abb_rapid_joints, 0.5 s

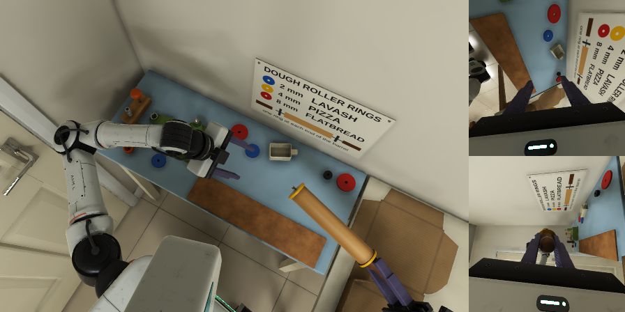R joints 2 36 16 90 -49 83 -159, 448 -260 219, 31 94 15, -12 19 -97, 33. L joints 71 62 -50 128 -95 81 156, 447 169 252, 41 -38 -83, 91 14 39, 75. Torso joints 361. Base. Camera 189 -10 1130, 28 22 -94, 62 -78 0
T_ROB_R: MoveAbsJ [2.5,35.7,15.6,90.3,-48.8,82.8,-158.9], vmax, fine, tool0;
T_ROB_R: g_MoveTo 32.8;
T_ROB_L: MoveAbsJ [71.0,61.7,-50.4,128.1,-94.9,81.5,156.5], vmax, fine, tool0;
T_ROB_L: g_MoveTo 74.9;
Set_torso [361.1];
Set_base [0.0,0.0,0.0];

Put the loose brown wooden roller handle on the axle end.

T_ROB_R: MoveAbsJ [2.7,35.3,15.8,90.1,-47.9,83.5,-159.3], vmax, fine, tool0;
T_ROB_R: g_MoveTo 0.0;
T_ROB_L: MoveAbsJ [63.9,74.8,-51.6,127.2,-97.1,83.2,161.6], vmax, fine, tool0;
T_ROB_L: g_MoveTo 57.9;
Set_base [0.1,0.1,0.0];
